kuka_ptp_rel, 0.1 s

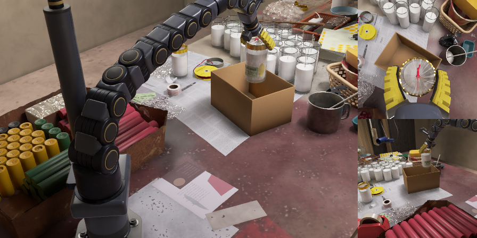R joints -58 23 7 3 -1 22 -6, 453 514 286, 35 42 -84, 77 -63 0, 67. Camera 172 -699 795, 1 84 -54, 100 -5 -5

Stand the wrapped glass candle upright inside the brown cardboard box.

PTP_REL {A1 0.04, A2 -0.18, A3 0.08, A4 1.02, A5 -0.12, A6 -1.18, A7 -0.08}
GRIP(57.0)
